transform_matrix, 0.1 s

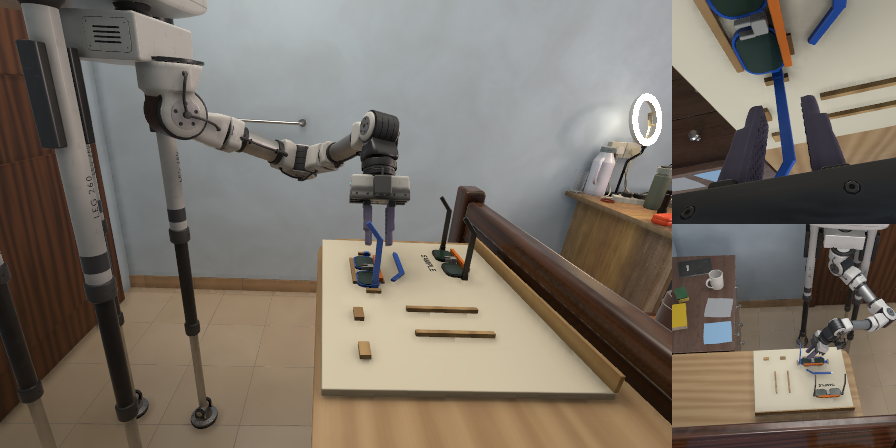R 703 -139 97, 8 -51 -86, 99 15 0, 28. Base. Camera 677 -741 348, -9 93 -35, 99 12 6
matrix: -0.127 0.989 0.080 0.703 0.849 0.150 -0.507 -0.139 -0.513 0.004 -0.858 0.097; gripper: 0.028
base: 0.000 0.000 0.000

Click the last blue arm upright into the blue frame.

matrix: -0.136 0.989 0.050 0.712 0.942 0.145 -0.303 -0.124 -0.307 0.006 -0.952 0.096
